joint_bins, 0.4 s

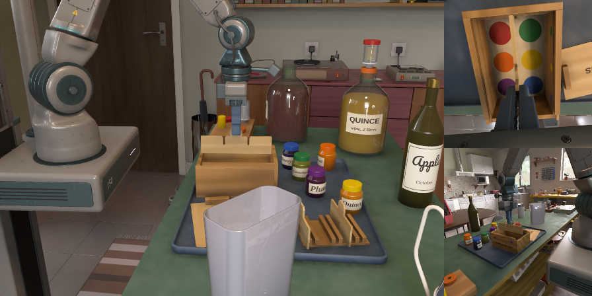R joints -45 21 -44 124 22 42 -14, 452 51 156, 0 0 -100, 1 -100 0, 2. Torso joints 514. Camera 478 -916 466, -6 94 -35, 100 6 -1

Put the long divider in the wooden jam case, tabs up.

133 134 132 127 134 124 123 0 128
